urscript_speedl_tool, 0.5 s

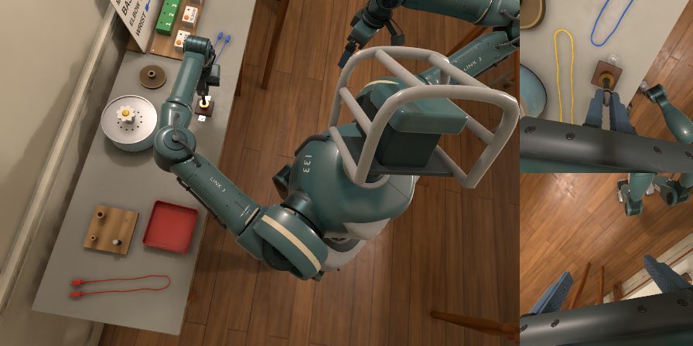R 358 727 593, 0 100 0, -65 0 -76, 110. L -78 911 541, 0 100 0, 100 0 -2, 11. Base. Camera 1026, 11 95 29, 99 -12 0

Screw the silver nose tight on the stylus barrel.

speedl(in_tool([0.000, 0.000, 0.000, 0.00, 0.00, 0.00]), a=5) # right
rq_move(0) # right
speedl(in_tool([-0.001, 0.000, 0.000, 0.00, 0.00, 2.08]), a=5) # left
rq_move(254) # left
set_base([0.000, 0.000, 0.000])
